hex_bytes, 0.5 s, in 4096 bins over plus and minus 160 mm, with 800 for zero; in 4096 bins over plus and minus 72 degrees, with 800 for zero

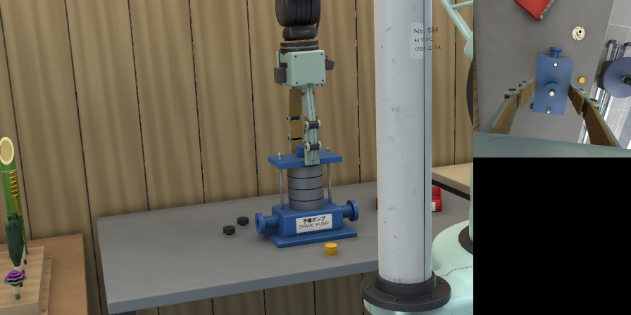R 142 327 1523, 0 100 0, 25 0 -97, 89. Camera 536, -1 21 98, 100 6 0

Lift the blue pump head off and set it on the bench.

7FD7FB61F8008008008C7
